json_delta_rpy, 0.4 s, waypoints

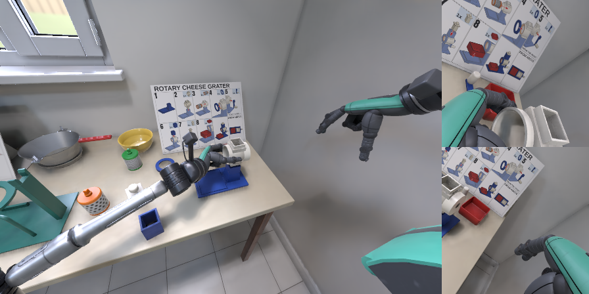R 341 -435 261, 0 0 -100, 100 0 0, 96, tips 15 -12 123, 23 106 124, 6 106 125, -10 40 66, -22 39 60. L 501 -217 130, -7 -97 -21, -98 2 21, 59, tips 20 -10 125, 25 -86 126, 8 -83 125, -10 -43 56, -22 -42 51. Base. Camera 157 -30 471, 73 -30 -62, -34 -94 6

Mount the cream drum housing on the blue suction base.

{"right": {"position": {"x": 1.3, "y": -0.8, "z": -0.5}, "thumb": {"thumb_x": -0.1, "thumb_y": 0.3, "thumb_z": 0.1}, "index": {"index_x": -0.1, "index_y": 0.1, "index_z": 0.0}, "middle": {"middle_x": -0.2, "middle_y": 0.0, "middle_z": 0.0}, "ring": {"ring_x": 0.0, "ring_y": 0.1, "ring_z": -0.2}, "little": {"little_x": 0.2, "little_y": 0.0, "little_z": -0.1}}, "left": {"position": {"x": 1.1, "y": -0.6, "z": -18.9}, "rotation": {"roll": 0.7, "pitch": 0.6, "yaw": 0.2}, "grip": 0.46, "thumb": {"thumb_x": -3.0, "thumb_y": -53.1, "thumb_z": -19.0}, "index": {"index_x": -3.7, "index_y": 28.2, "index_z": -4.9}, "middle": {"middle_x": -1.0, "middle_y": 25.0, "middle_z": -7.0}, "ring": {"ring_x": -0.4, "ring_y": 0.5, "ring_z": -0.2}, "little": {"little_x": 0.7, "little_y": 0.8, "little_z": 0.4}}}
